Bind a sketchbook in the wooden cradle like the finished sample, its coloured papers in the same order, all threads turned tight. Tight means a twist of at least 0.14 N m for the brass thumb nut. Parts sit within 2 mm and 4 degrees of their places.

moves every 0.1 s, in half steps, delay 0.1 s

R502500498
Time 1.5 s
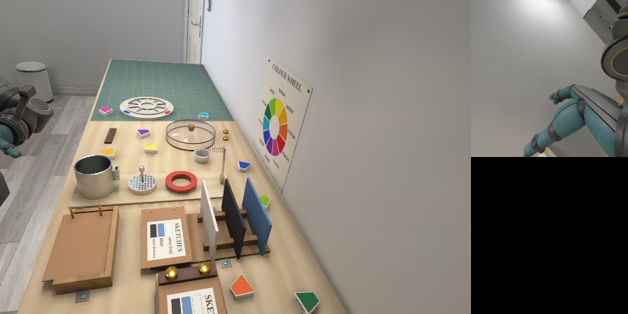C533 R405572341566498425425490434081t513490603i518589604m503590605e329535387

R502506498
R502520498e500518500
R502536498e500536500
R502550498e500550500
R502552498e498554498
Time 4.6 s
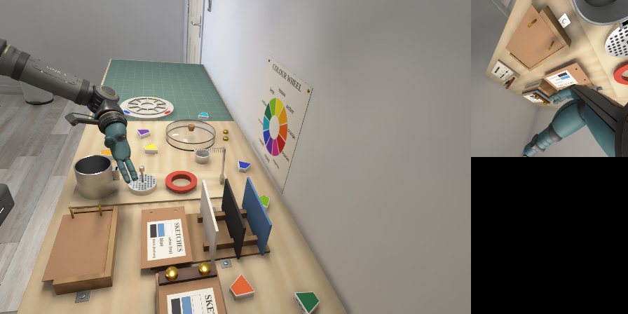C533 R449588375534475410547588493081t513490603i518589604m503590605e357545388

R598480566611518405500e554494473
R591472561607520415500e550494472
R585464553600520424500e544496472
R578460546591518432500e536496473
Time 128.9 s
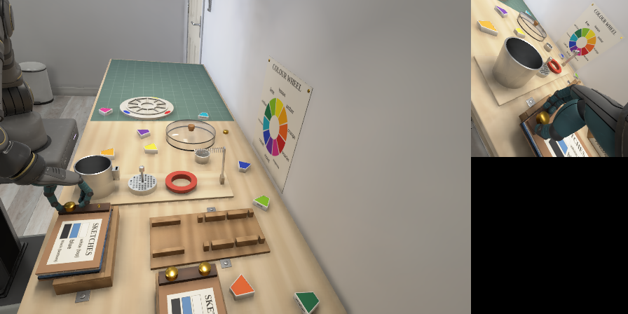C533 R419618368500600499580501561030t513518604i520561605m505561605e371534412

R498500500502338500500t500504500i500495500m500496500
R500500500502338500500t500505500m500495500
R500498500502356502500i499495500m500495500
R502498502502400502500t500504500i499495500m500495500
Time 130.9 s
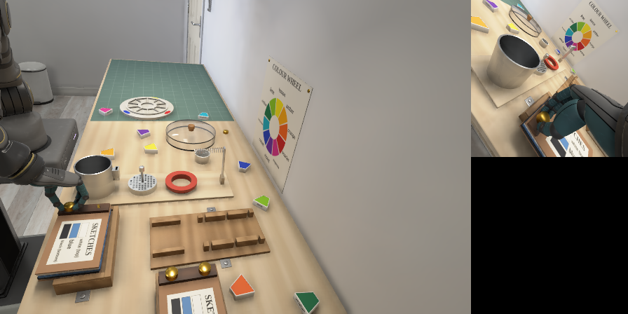C533 R419619368499600500594501534014t511522604i520549605m505548605e367532415

R496498502500638498500
R496498504500616498500
R496498504498600500500t506515495
R498498504498582500500
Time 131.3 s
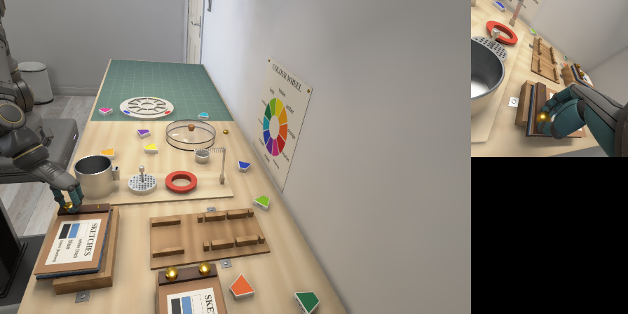C533 R419619368499600501593501462014t511524604i520550605m505550605e358526426

R500498504498568498500t506514496m500491496
R502498504498556498500
R504500506500548498500t505512496i498488496m500490495
R504500506500546500500
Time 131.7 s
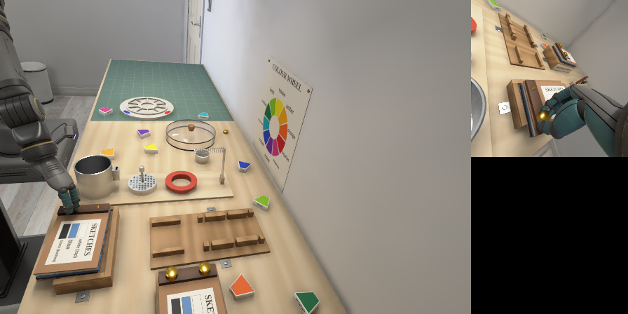C533 R418619368500600501572501431014t512525604i520552606m505551606e355525430

R504500506500552500500
R502500504498562500500
R502500504498570500500i498490496m499491496
R502498502496578500500
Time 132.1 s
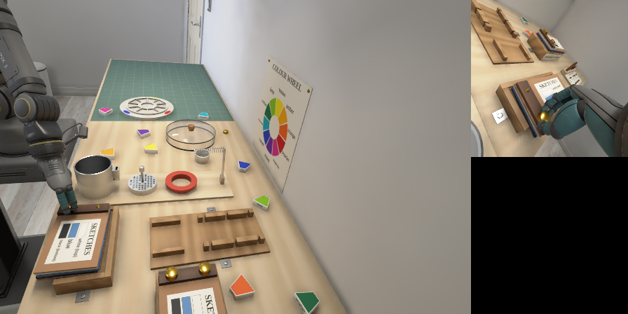C533 R418619368500600501550501413014t512524604i520551606m506551606e356525431

R502500502498602502500
R502498502498626502500t505512497i498488496m499489495
R504498502498648502500
R504498504498658502500
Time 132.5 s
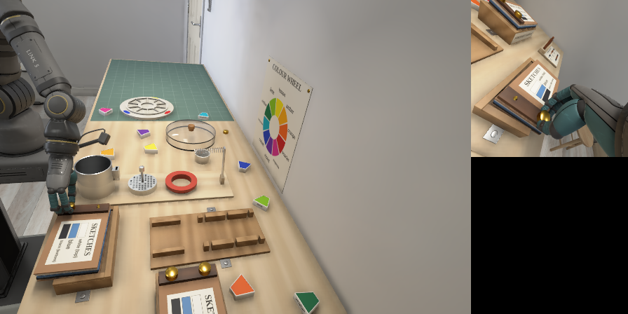C533 R418619367501600501497501400014t514524604i521551605m505549605e363526432

R504498506498662502500t503515496i497490497m500493497e621558484
R504498506498662502500
R504498506500662502500
R504500504500662502500
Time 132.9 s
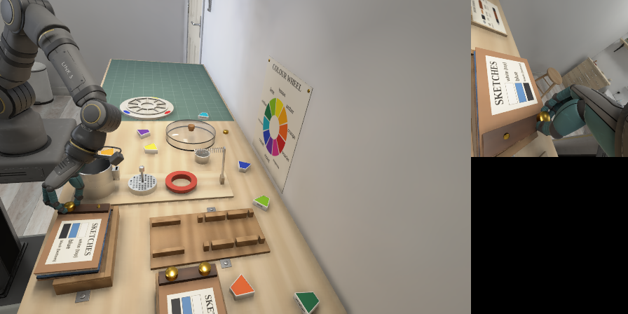C533 R418618367501600500422501437014t513523604i520550606m504549605e380534431

R502500506502664502500
R503500508502656502500t503510497i498493497m500494498
R503500512502618502500t498502499i500501500m500497499
R504500506502574500500t495498500i501503501m499500500
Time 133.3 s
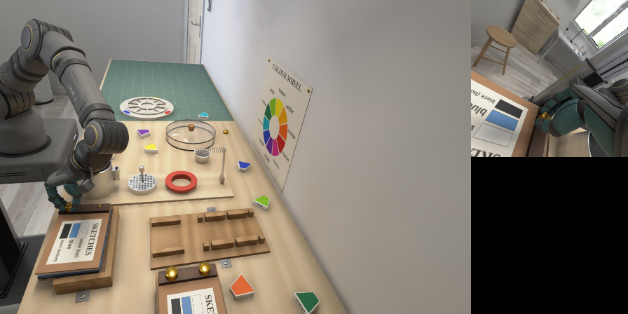C533 R418619367500600499402500518012t517525604i520548605m504551606e393546422

Rt495497500i501504501m500501500
R502500504t496497500i500504500m500501499
R502500504500504500500t498497500i500504500m500502500
Rt499494500i500508500m500507500
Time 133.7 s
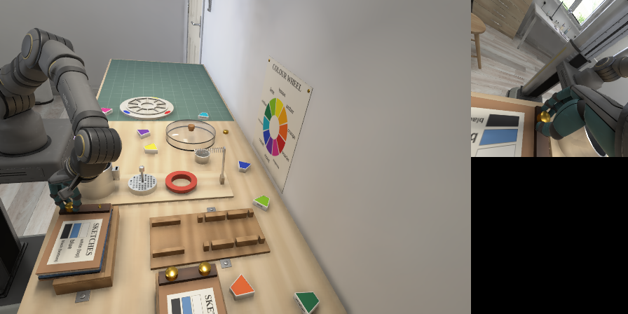C533 R419619368500600500408500539018t513521604i521552606m504553606e395550418

Ri500511500m501508500
Rt500498500i500511499
Ri499508499
R500498500500492500500i499501500
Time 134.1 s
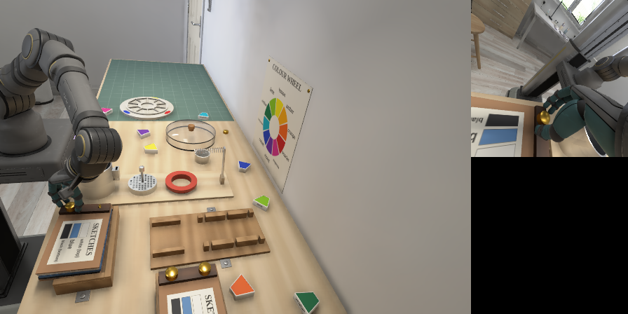C533 R419619368500600500408500539032t512517604i521563605m505561605e395550418

R500498502500452500500i499497500
R502496504500404500500
R502496506500366500500e459438564
R502496504500346502500
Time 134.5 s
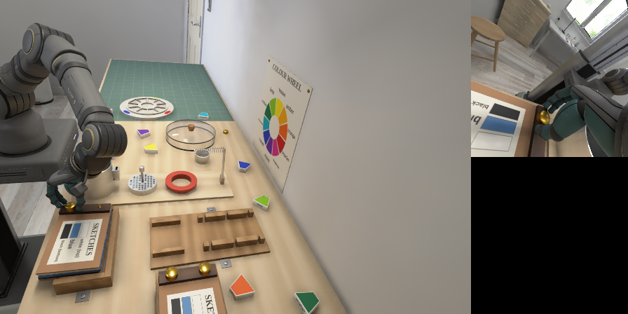C533 R419619368501600500401501512031t512517604i520561605m505561605e395548421

R502498502500338502500
R502498502500336502500
R502500502500336500500
R502500504500336500500
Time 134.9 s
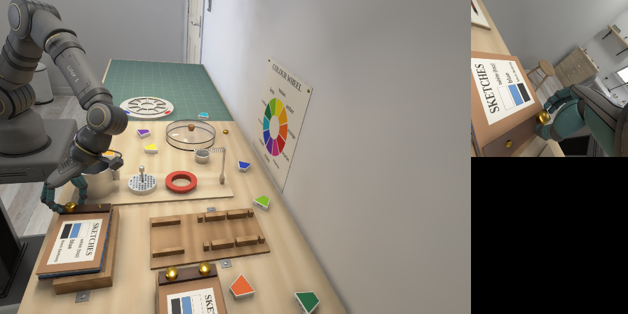C533 R419618368500600500425500434031t512517604i520561605m505561605e384537430

R502500504500336500500
R502502506500340500500
R502502506500360500500
R502502506500384500500
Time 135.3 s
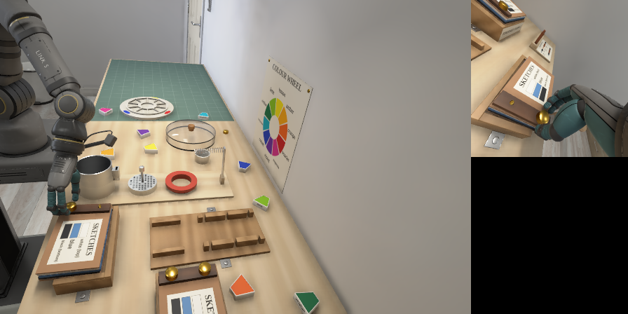C533 R419618368500600501502501400031t512517604i520561605m505561605e366527432

R502500506500404500500
R502498502500418498500
R500498498500432498500
R500496496498444498500
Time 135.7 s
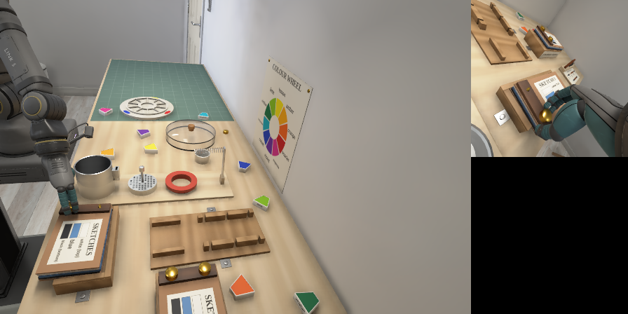C533 R419619369499600502552502415031t512517604i520561605m505561605e356525432

R502496496496450500500
R500498496498452500500
R502500498498450500500
R502500500500438500500
